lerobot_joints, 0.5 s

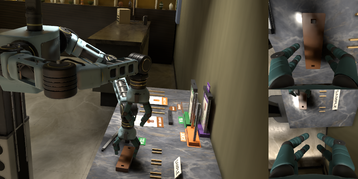R joints 91 41 -90 96 -91 89 -124, 507 -163 319, 4 0 -100, 100 -2 4, 20, tips 18 -18 131, 19 18 131, -19 18 131, -19 -18 131. L joints 63 16 -100 74 68 -67 -119, 448 43 50, -1 0 -100, 100 -7 -1, 69, tips 18 43 131, 19 -43 131, -19 -43 131, -19 43 131. Torso joints 793. Base. Camera 569 -1110 782, -8 94 -34, 99 10 5
{"right_j1.pos": 91.3, "right_j2.pos": 40.9, "right_j3.pos": -90.0, "right_j4.pos": 95.5, "right_j5.pos": -90.7, "right_j6.pos": 89.3, "right_j7.pos": -124.1, "right_grip.pos": 18, "right_thumb_x.pos": 18.4, "right_thumb_y.pos": -18.2, "right_thumb_z.pos": 131.0, "right_index_x.pos": 18.6, "right_index_y.pos": 17.7, "right_index_z.pos": 131.1, "right_middle_x.pos": -18.6, "right_middle_y.pos": 17.7, "right_middle_z.pos": 131.0, "right_ring_x.pos": -18.6, "right_ring_y.pos": -18.3, "right_ring_z.pos": 131.4, "left_j1.pos": 62.5, "left_j2.pos": 15.6, "left_j3.pos": -100.5, "left_j4.pos": 73.9, "left_j5.pos": 67.9, "left_j6.pos": -66.7, "left_j7.pos": -118.9, "left_grip.pos": 62, "left_thumb_x.pos": 18.5, "left_thumb_y.pos": 42.8, "left_thumb_z.pos": 130.7, "left_index_x.pos": 18.6, "left_index_y.pos": -42.8, "left_index_z.pos": 130.9, "left_middle_x.pos": -18.6, "left_middle_y.pos": -42.8, "left_middle_z.pos": 131.0, "left_ring_x.pos": -18.6, "left_ring_y.pos": 42.9, "left_ring_z.pos": 130.8, "t1.pos": 792.9, "forward.pos": 0.0, "left.pos": 0.0, "turn_left.pos": 0.0}

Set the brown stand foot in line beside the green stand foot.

{"right_j1.pos": 91.3, "right_j2.pos": 40.9, "right_j3.pos": -90.0, "right_j4.pos": 95.5, "right_j5.pos": -90.7, "right_j6.pos": 89.3, "right_j7.pos": -124.1, "right_grip.pos": 18, "right_thumb_x.pos": 18.4, "right_thumb_y.pos": -17.3, "right_thumb_z.pos": 131.2, "right_index_x.pos": 18.6, "right_index_y.pos": 17.6, "right_index_z.pos": 131.1, "right_middle_x.pos": -18.6, "right_middle_y.pos": 18.2, "right_middle_z.pos": 131.3, "right_ring_x.pos": -18.6, "right_ring_y.pos": -18.2, "right_ring_z.pos": 131.5, "left_j1.pos": 59.4, "left_j2.pos": 13.2, "left_j3.pos": -101.1, "left_j4.pos": 68.1, "left_j5.pos": 66.7, "left_j6.pos": -63.5, "left_j7.pos": -120.5, "left_grip.pos": 62, "left_thumb_x.pos": 18.5, "left_thumb_y.pos": 43.0, "left_thumb_z.pos": 130.7, "left_index_x.pos": 18.6, "left_index_y.pos": -43.2, "left_index_z.pos": 130.9, "left_middle_x.pos": -18.6, "left_middle_y.pos": -43.1, "left_middle_z.pos": 131.0, "left_ring_x.pos": -18.6, "left_ring_y.pos": 43.3, "left_ring_z.pos": 130.8, "t1.pos": 792.9, "forward.pos": 0.0, "left.pos": 0.2, "turn_left.pos": 0.0}
